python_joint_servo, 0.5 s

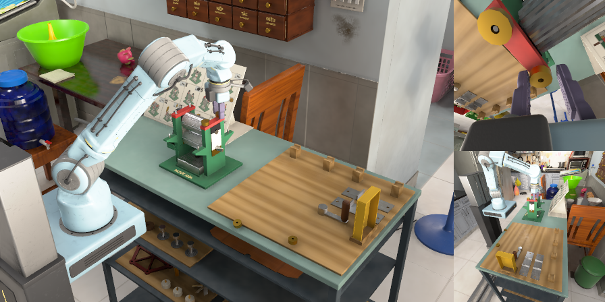R joints 61 39 70 103 -63 80 -157, 518 -124 215, 0 0 -100, 41 91 0, 32. Torso joints 544. Base. Camera -562 -1096 955, 64 57 -52, 65 -76 -3
arm.servo_j([1.066, 0.680, 1.222, 1.794, -1.092, 1.395, -2.740])
arm.gripper.move(0.032)
torso.move(0.544)
base.move(0.000, 0.000, 0.000)

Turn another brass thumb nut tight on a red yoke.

arm.servo_j([1.046, 0.654, 1.180, 1.800, -1.049, 1.364, -2.512])
arm.gripper.move(0.000)
